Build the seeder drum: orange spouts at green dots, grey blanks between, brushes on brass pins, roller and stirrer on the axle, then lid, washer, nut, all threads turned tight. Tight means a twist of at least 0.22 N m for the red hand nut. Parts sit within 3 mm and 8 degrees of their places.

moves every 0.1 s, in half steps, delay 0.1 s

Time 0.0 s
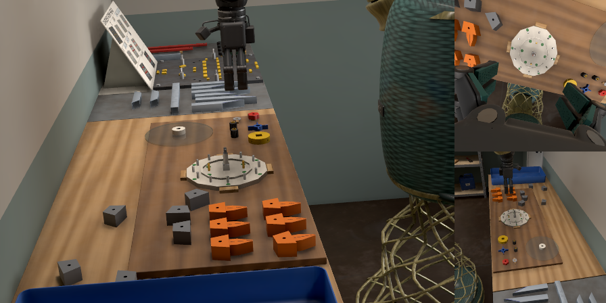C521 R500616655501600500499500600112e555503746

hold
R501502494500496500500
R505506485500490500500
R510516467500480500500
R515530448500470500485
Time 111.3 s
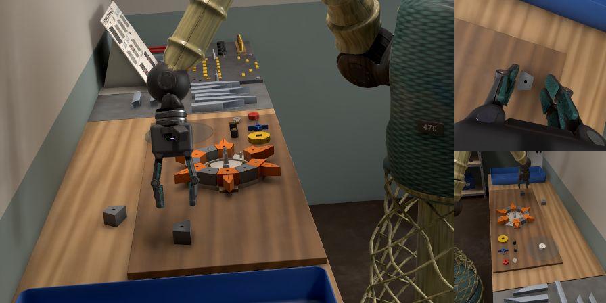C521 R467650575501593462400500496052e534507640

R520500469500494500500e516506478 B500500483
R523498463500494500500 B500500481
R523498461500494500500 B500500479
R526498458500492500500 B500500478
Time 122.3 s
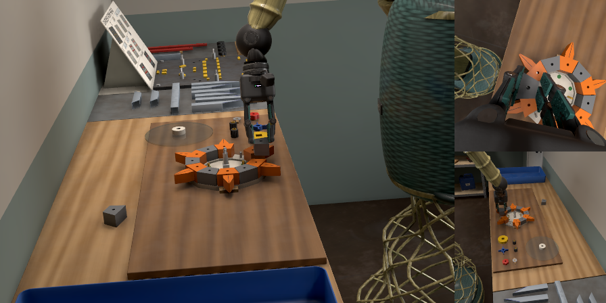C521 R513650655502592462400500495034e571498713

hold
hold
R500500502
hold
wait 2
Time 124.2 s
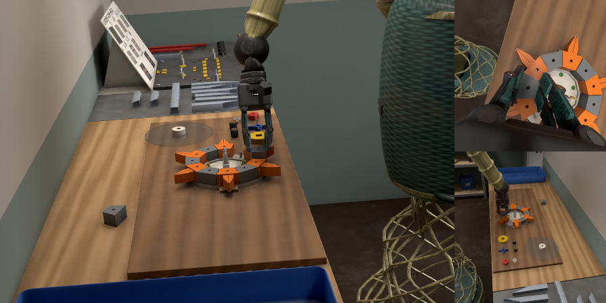C521 R512655656502593462400500495034e565500713

R500510500
R500510500
R502510500
R502510500
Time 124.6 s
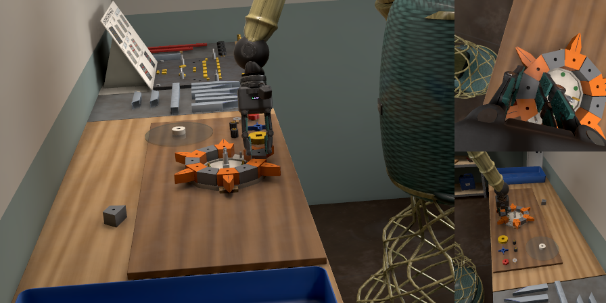C521 R512657656502593462400500495034e563502714

R500510500e491506496
R500508500e493504495
R500504500e496502497
R500500500e500500502
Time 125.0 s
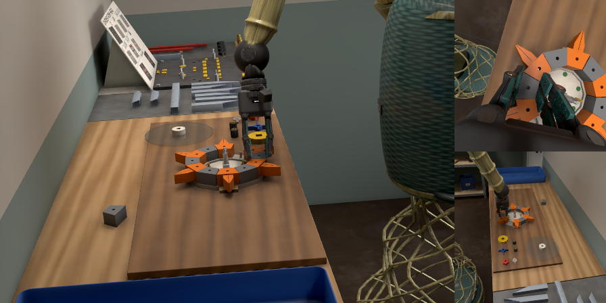C521 R512659656502593462400500495034e561502714

hold
hold
hold
hold
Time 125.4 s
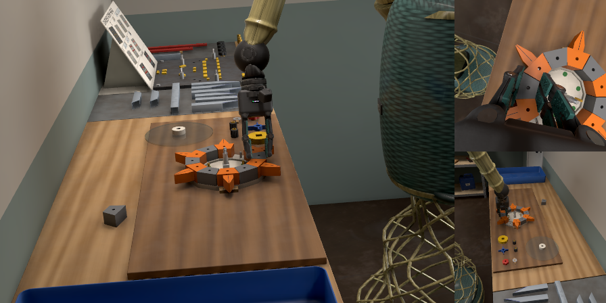C521 R512659656502593462400500495034e561503714

hold
R500500500500500500510
R500500500500500500509
hold
hold
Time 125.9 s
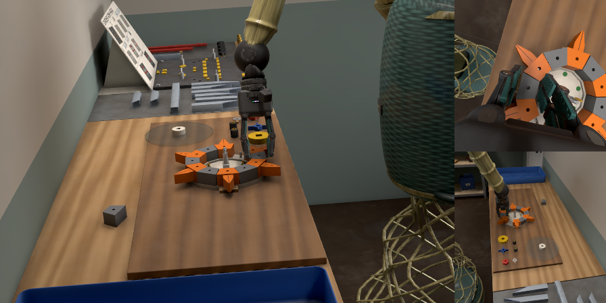C521 R512659656502593462400500495043e561503714

R502498500
R502488500
R498474498
R491456494500502500500
R482446487
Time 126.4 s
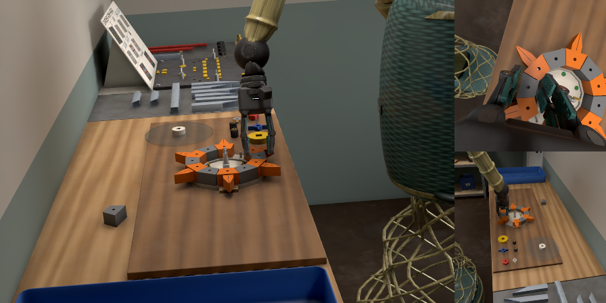C521 R512656656502593462400500495043e564501714

R464454475500504498500e521492485
R444474463500508498509e488508486
R421494451500510500500e458524482
R405504442500512500500e441536479
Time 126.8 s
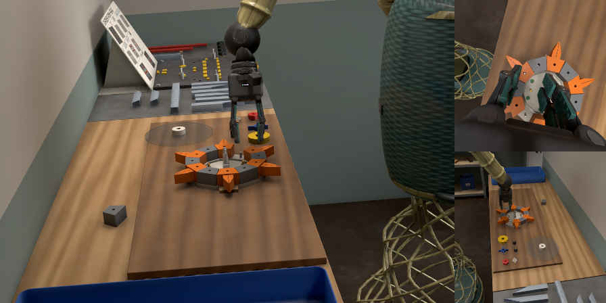C521 R504647651501593462400501499046e568500710

R396510435500514500500e434546470
R392514432500514502500e430552469
R392518432500514502500e425558478
R392518432500516502500e419564489
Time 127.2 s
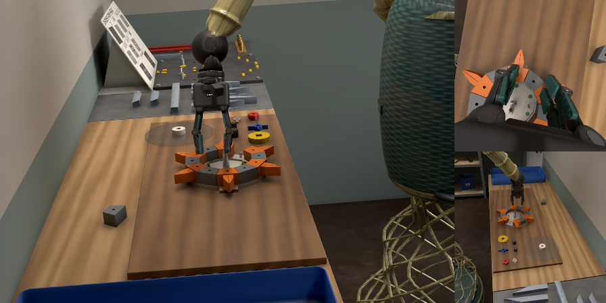C521 R479649636497593463400501510052e550512703

R392520434498516502500e419568489
R392520434498514502500e426572485
R392520432500514502500e429580479
R392520432500516502500e433584476
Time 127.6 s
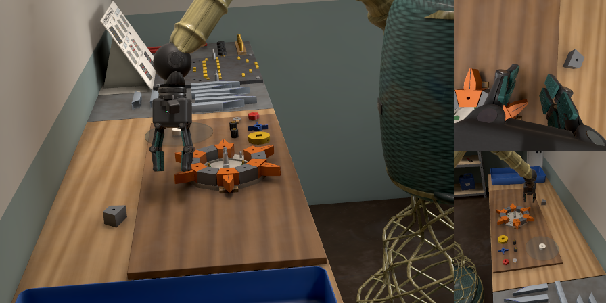C521 R459653623494593464402501519052e537524700

R398518437499516504500e432586482
R407520441499514504500e437588489
R423518454498510502500e448578497
R443516465498508502500e457564500
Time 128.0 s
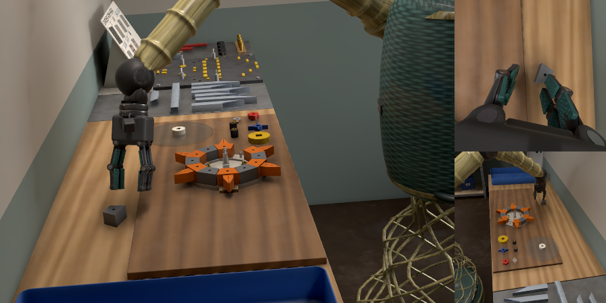C521 R437657610490593465404501529052e523543696

R465510481e476540500
R483506491e490520498
R495502495500502502500e498506498
hold
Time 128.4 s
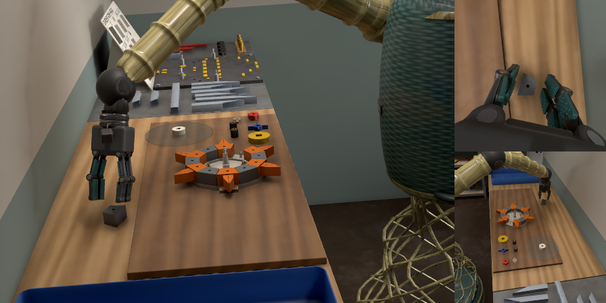C521 R429660605489593465405501532052e517553695

hold
hold
R500504502
R500512502
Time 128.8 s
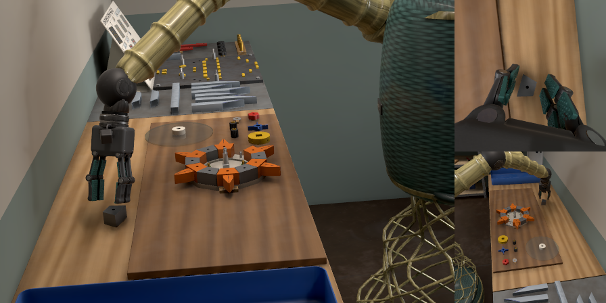C521 R428660604488593465405500533052e517553695

R501522504
R501528504498500502500
R502524502
R502516500
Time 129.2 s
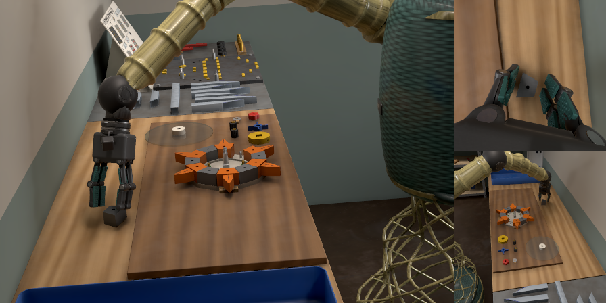C521 R429665605488593464405500533052e515555696

hold
R500502500
R500500500500500500460
R500500500500500500460
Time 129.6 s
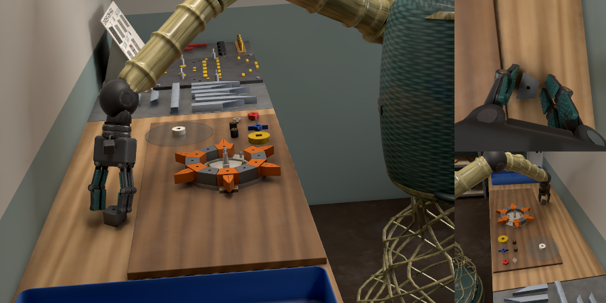C521 R429666605487593464405500533052e515555696

R500500500500500500460
R500498500500500500466
hold
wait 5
R502488498
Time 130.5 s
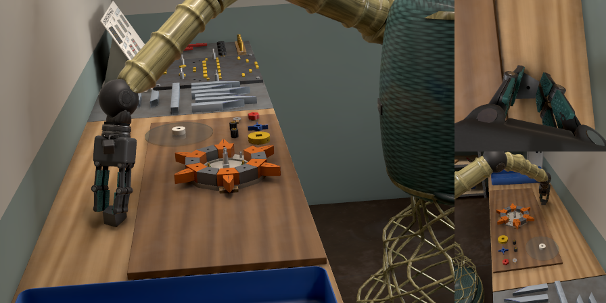C521 R429666605488593464405500533034e515555696

R502474500
R506452503
R510432510500496500500
R520418522500488500500
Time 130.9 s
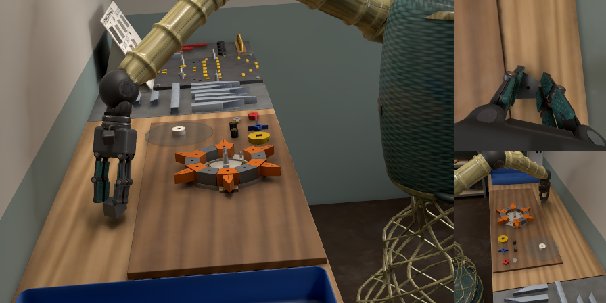C521 R430657606487592464405500532034e518549697

R536416535500478498500
R554432550500470498500
R568452565500462498500
R580474575500456498500
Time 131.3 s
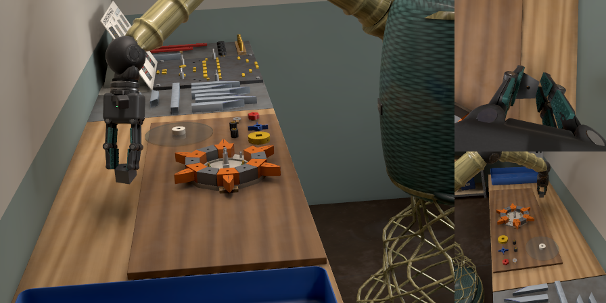C521 R438643614494593463401499515034e521540708

R587490583500450498500
R590498585500448498500
R588502585500450498500
R590502585500450498500
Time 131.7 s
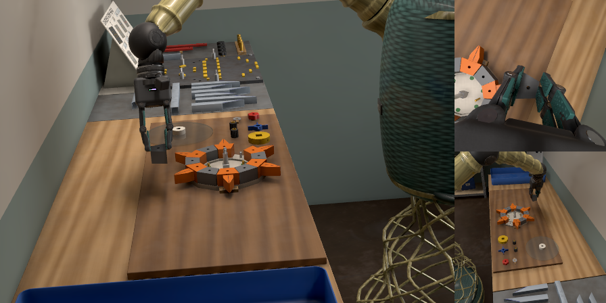C521 R457641631507592462402499480034e523533731

R591502583500448498500
R590502585502448498500
R588502585502450498500
R588500585500450498500
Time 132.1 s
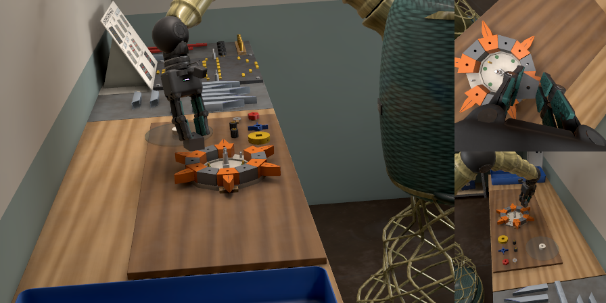C521 R476641650519593467416499446034e526531752

R588502585501450496500
R583510580503452496500
R573520570502458498500
R559532555502466498500
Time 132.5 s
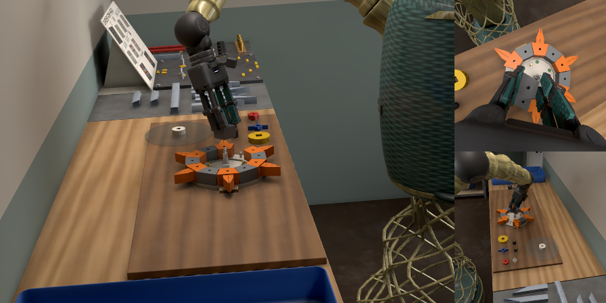C521 R496643669531592477442499418034e532532773

R545536543500474498500
R528532525500484498500
R514522513500492498500
hold
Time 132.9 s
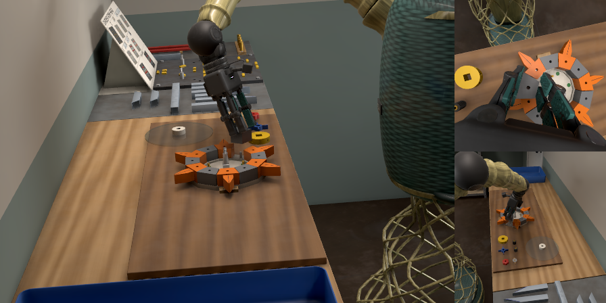C521 R502649675534592481453499412034e532535777

hold
hold
R500500498502498500500
R501502496
R501506496
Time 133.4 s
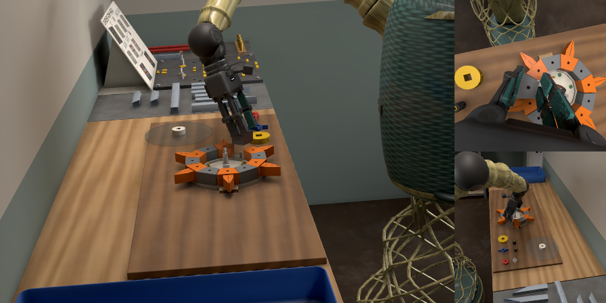C521 R503649675535592482454500411034e531535777

R500508498
R500510498
R500510498
R500510498
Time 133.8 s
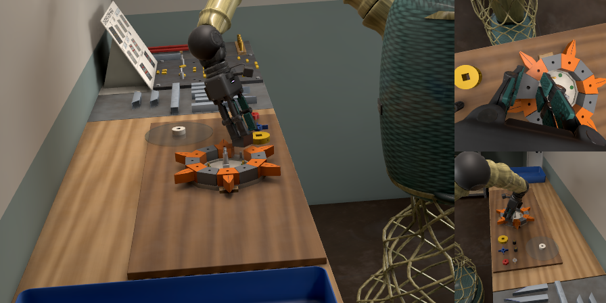C521 R503651674535592483455500411034e530536776

R498508498
R499508496
R497508495
R497508495
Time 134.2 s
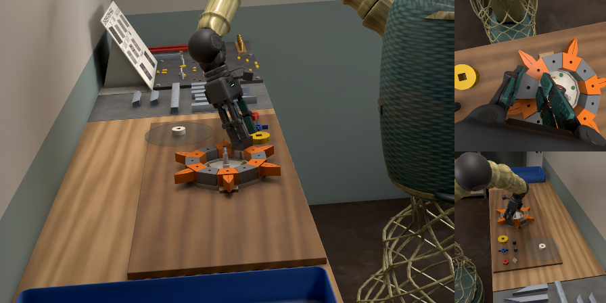C521 R503653674535592483455500411034e529537775

R499508496
R500508498
R500508500
R500510500
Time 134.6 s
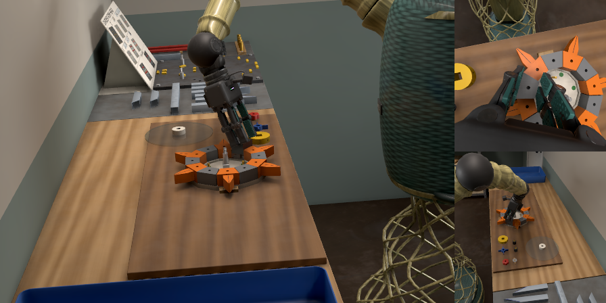C521 R502655673535592483455500411034e528538774

R500510500
R500510500
R502510500
R502510500
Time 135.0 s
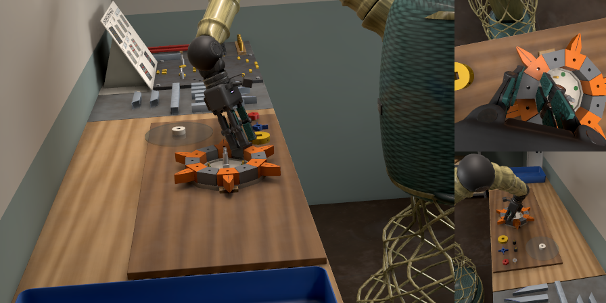C521 R502657673535592483455500411034e527539774

R500510500
R500508500
hold
hold
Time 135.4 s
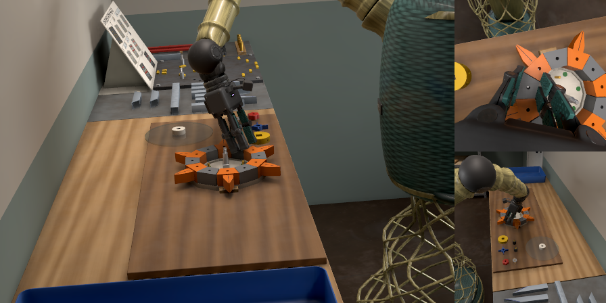C521 R502659673535592483455500411034e526539773

R500500500
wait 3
R500500500500500500510
R500500500500500500509
hold
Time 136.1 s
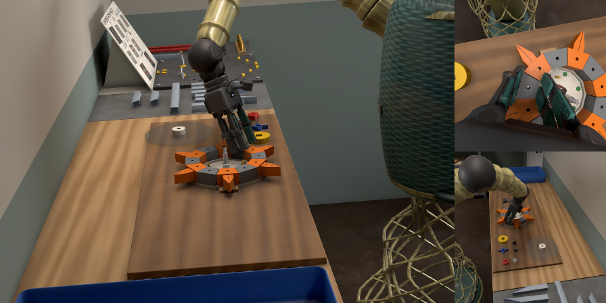C521 R502659673535592482455500411043e526539773

hold
R500494498
R502484498
R501472504500502502500
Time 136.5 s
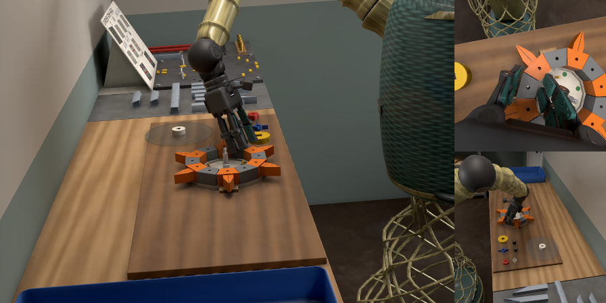C521 R502658673535592483455500411043e527539773

R500460514501508504500
R497460530505520507500
R493478552508538510500
R491500574512556514500
